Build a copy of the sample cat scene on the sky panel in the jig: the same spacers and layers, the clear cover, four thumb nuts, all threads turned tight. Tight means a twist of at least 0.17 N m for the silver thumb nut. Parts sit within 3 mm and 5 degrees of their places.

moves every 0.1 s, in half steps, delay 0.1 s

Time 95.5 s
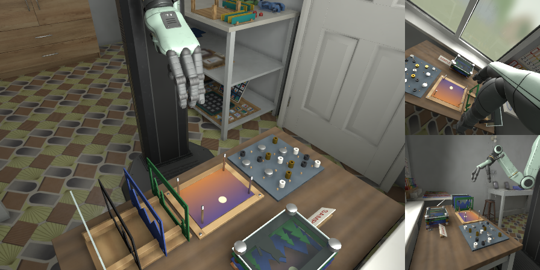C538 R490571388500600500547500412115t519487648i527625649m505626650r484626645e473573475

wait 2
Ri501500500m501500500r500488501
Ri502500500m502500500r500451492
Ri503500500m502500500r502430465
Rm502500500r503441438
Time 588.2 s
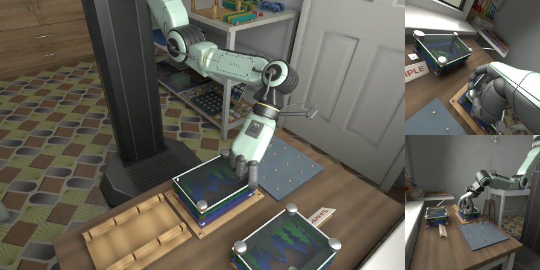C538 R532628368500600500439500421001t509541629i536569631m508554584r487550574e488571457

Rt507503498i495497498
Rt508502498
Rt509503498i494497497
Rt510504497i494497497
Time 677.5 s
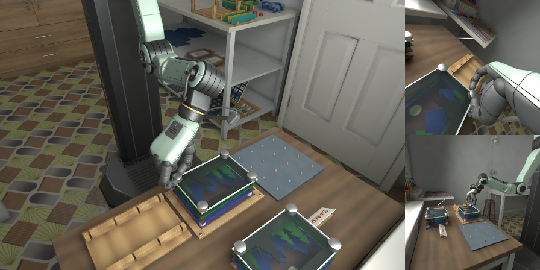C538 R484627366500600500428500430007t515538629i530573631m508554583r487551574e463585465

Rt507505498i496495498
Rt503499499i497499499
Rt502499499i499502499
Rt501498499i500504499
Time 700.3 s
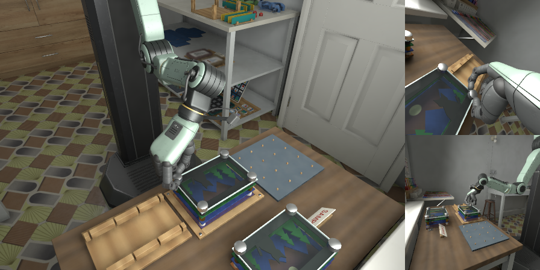C538 R484627366500600500428500430002t509541629i536570631m508554583r487551574e463585465

Rt507503498
Rt508502498i495497498
Rt508503498i494497498
Rt509503498i494497498
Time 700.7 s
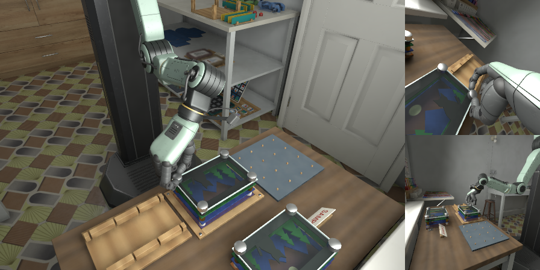C538 R484627366500600500428500430005t513539629i533572631m508554583r487551574e463585465

Rt508504498i495496498
Rt507504498
Rt503499499i498500499
Rt502498499i499503499
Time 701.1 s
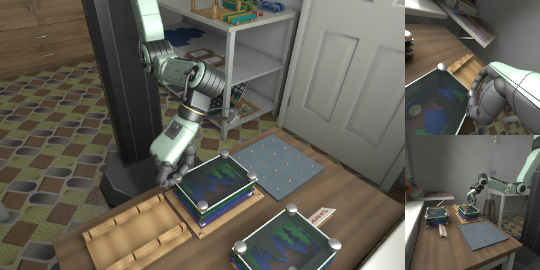C538 R484628367500600500428500430009t520537629i525575631m508554583r487551574e463585465

Rt501497499i500504499
Rt498498500i502503500
Rt493500500i507500500
Rt488502500i511497500
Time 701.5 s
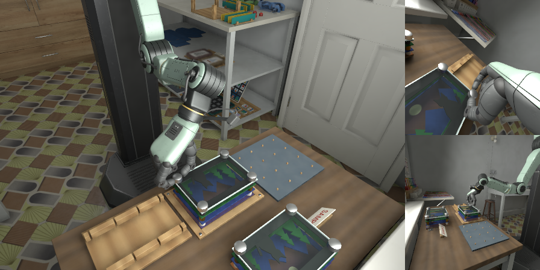C538 R484628367500600501428500430014t521534628i525579631m508554583r487551574e463585465

Rt488504500i511494500
Rt493504500i506494500
Rt499506500i500494499
Rt504507499i496493498
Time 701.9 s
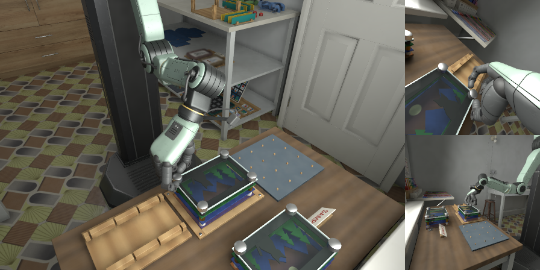C538 R484628366500600501428500430008t508537628i538574631m508554583r487551574e463585465

Rt505508499i495493498
Rt505505499i497495499
Rt505504499
Ri497496498
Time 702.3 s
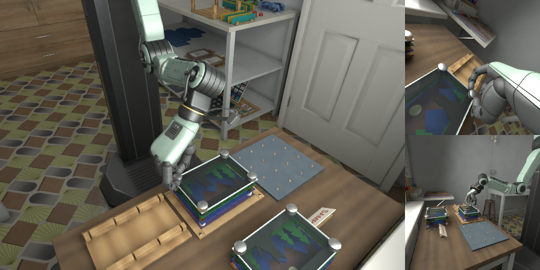C538 R484628366500600500428500430002t509541629i535570631m508554583r487551574e463585465

hold
Rt505504499
Rt505504498
Rt505504498i497496497
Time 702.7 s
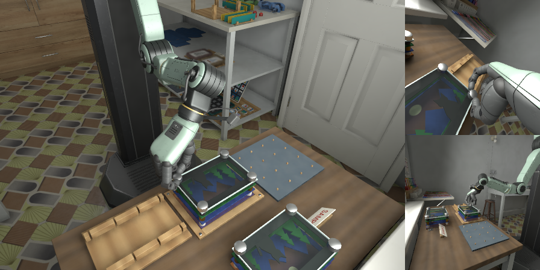C538 R484628366500600500428500430003t510540629i534571631m508554583r487551574e463585465

Rt505504498
hold
Rt500499500i501501500
Rt498497500i503504500
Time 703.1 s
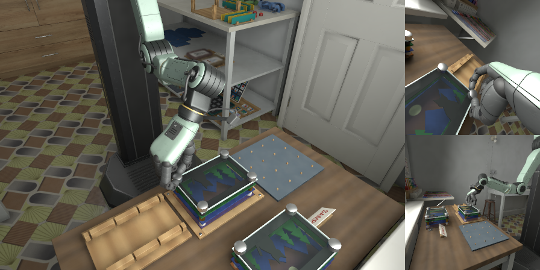C538 R484628366500600500428500430005t512539629i533572631m508554583r487551574e463585465

Rt497497500
Ri502502500
Rt497500500i502499500
Rt497502500i503498500
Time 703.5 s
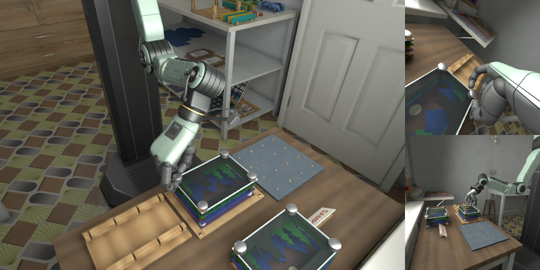C538 R484628367500600501428500430009t509536629i536575631m508554583r487551574e463585465

Ri502498500
Rt501504499i499497499
Rt504506499i496494499
Rt506508499i495493498
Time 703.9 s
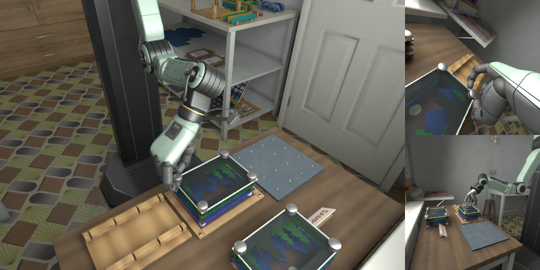C538 R484628366500600501428500430006t507538629i539573631m508554583r487551574e463585465

Rt505505499
hold
Ri497496498
Rt504504499
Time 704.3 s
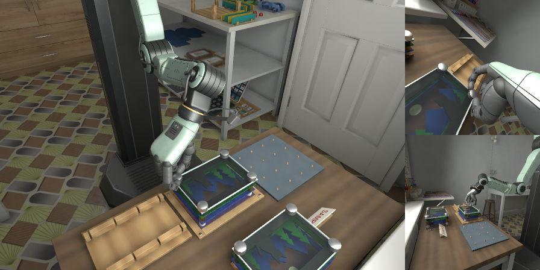C538 R484628367500600500428500430002t510541629i536570631m508554583r487551574e463585465

hold
hold
hold
Rt504504499
